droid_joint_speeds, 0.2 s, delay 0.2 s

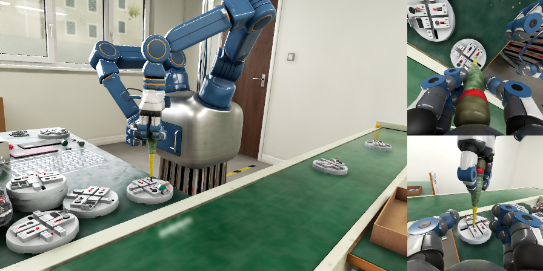R joints 5 85 20 111 -52 -63 56, 424 204 134, 46 89 0, 89 -46 0, 48, tips 0 -36 116, 15 34 118, -15 34 118. L joints 48 44 48 103 118 -61 -109, 470 291 176, -1 0 -100, -76 -65 0, 19, tips 0 23 115, 16 -19 116, -16 -17 116. Torso joints 192. Camera 929 907 360, -71 -66 -24, -69 72 8

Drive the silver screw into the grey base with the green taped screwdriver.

[0.00, 0.00, 0.00, 0.01, 0.00, 0.00, -0.01, 0.58, 0.000, 0.000, 0.000, 0.000, 0.000, 0.000, 0.000, 0.000, 0.000, 0.15, 0.10, 0.24, 0.01, -0.15, -0.13, -1.81, 0.96, 0.000, 0.000, 0.000, 0.000, 0.000, 0.000, 0.000, 0.000, 0.000, 0.000]
